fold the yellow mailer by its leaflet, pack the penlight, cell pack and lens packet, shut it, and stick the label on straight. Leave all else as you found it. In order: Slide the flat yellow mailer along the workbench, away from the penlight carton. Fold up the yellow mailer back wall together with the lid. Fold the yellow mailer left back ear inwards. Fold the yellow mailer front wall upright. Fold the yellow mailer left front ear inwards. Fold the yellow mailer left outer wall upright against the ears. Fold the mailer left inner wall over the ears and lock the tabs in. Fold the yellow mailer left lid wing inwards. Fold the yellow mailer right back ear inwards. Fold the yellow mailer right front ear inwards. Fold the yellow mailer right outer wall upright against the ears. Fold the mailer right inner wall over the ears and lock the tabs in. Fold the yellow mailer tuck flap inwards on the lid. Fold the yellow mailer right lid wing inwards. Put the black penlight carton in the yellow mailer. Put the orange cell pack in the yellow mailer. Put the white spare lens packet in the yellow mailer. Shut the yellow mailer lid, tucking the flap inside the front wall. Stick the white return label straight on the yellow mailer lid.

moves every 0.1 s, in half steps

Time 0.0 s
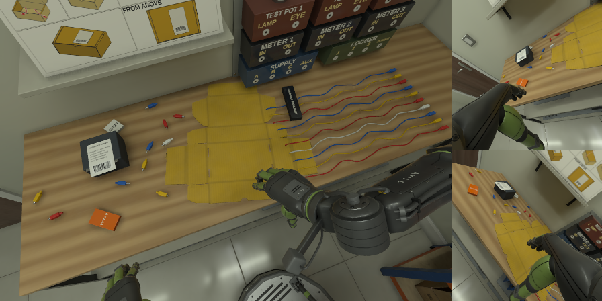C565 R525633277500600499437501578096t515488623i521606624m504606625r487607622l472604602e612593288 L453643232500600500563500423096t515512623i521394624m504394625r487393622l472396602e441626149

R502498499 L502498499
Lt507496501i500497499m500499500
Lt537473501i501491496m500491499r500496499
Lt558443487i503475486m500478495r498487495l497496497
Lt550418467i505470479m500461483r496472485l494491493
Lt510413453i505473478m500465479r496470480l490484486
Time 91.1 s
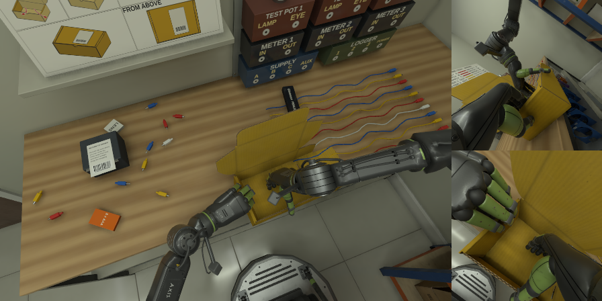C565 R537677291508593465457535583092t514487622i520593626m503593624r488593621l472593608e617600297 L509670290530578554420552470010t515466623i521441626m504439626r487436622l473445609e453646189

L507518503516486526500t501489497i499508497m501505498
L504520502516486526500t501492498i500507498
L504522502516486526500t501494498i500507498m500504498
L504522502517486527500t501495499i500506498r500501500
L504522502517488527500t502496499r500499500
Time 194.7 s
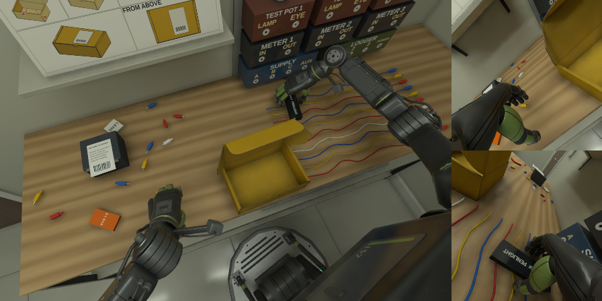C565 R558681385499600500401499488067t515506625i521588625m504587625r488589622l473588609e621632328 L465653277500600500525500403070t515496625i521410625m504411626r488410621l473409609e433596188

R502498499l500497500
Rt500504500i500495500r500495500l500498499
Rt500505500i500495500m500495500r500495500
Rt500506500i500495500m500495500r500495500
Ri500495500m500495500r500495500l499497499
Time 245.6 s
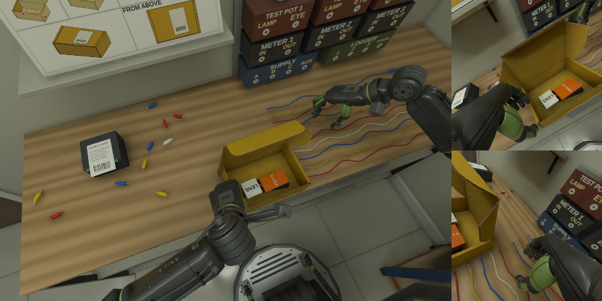C565 R572651346486597482424501565046t515516624i521576625m504577625r488578622l472578609e650631293 L502650282523597501530494405045t515483625i521423626m504423626r487424621l472422609e440613209

R486486498475500523500t500509499i500496500m500498500 L408464474504510468500t500499500i500503500m500501500r500501500
R486486500476500522500t500502500i500499500 L409464476503510466500t501486497i500511498m500507498
R486484500475500520500t501512499i500492499m500496500 L411466478505510465500t499504501i500499500m500501500
R484486499475498520500t500498501i500501500m500499500 L418468485506510467500
R484486499476498522500i500501500 L428472492506508467500m500499501
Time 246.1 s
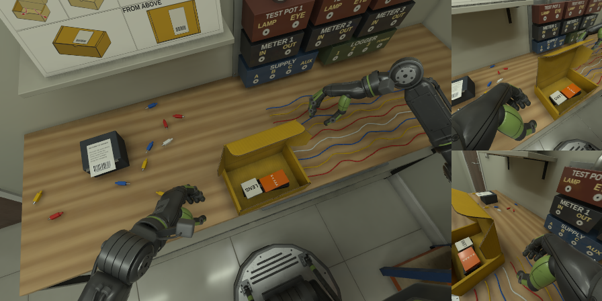C565 R567647346467585459423501564033t516524624i521571625m504573625r488575622l472577609e645633295 L479641276553585501518490402036t515478624i521427625m504426625r487425621l472423609e436599178

R486488498473500521500 L445478505503510466500
R486488498473500521500 L461482518504510468500
R484488499475500520500 L481488533504510468500
R486486498476500522500 L497494544504510468500e498532556
R486488498476498522500 L509500555503510466500e501540570
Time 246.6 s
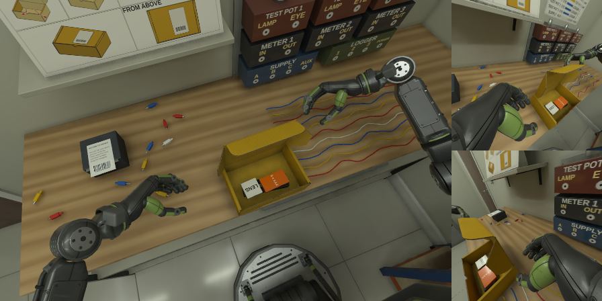C565 R562643345452565441423501564040t515519625i521574625m504574625r488575622l472577609e639635296 L470636283577564498505491401039t515480625i521426625m504426625r487425621l472423609e436604184

R485488496475498520500 L518502563504510468500e507548579
R486488498475500520500 L522504565504510468500e513550584
R485488496473500521500 L522502565504510468500e520548587
R485488496473498521500 L522502565504510468500e528546588
R485488496476498522500 L523502567504510468500e536542592
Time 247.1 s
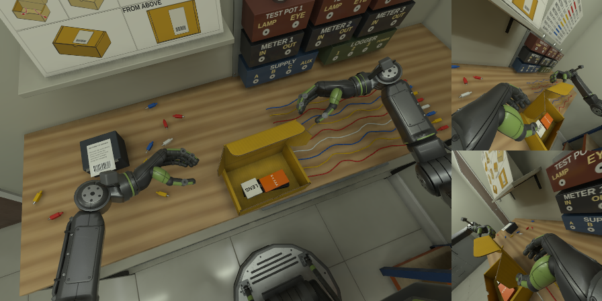C565 R557639344443537427422501562040t515519625i521574625m504574625r488575622l472577609e631637296 L475636301593537491493495400039t515480625i521426625m504426625r487425621l472423609e441617207

R482488496476500522500 L523504567504508468500e545542595
R484490494477500519500 L521502561504508470500e553540592
R492492496485500510500 L515502536502506482500e539526563
R499496496495500503500 L507500510
R502496496
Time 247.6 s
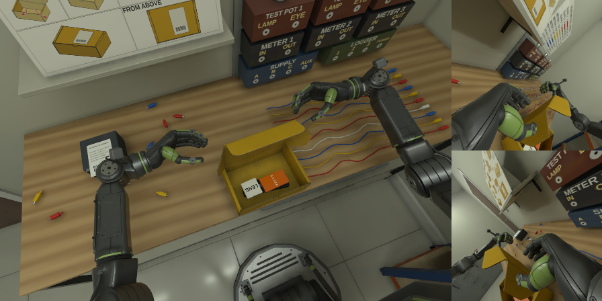C565 R554637343439517423422501562040t515519625i521574625m504574625r488575622l472577609e627640295 L479636314598517485485500401039t515480625i521426625m504426625r487425621l472423609e451625225

hold
hold
hold
R480504472t500498500i500502500m500502500r500502500l500502500 L534504496
R460510447500502500500 L565508491500502500500
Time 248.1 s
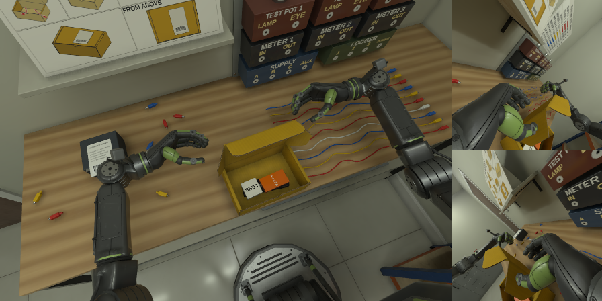C565 R553637343439517423422500562040t515519625i521574625m504574625r488575622l472577609e627641294 L480636314598517486486500401039t515480625i521426625m504426625r487425621l472423609e450626224

R462510446i500502500 L565506488
R471506459 L549504490
R477504467504500502500 L537504491503500500500
R482504471505500504500 L531504492507500503500
R490506473510500503500 L527506486511498505500t500500499
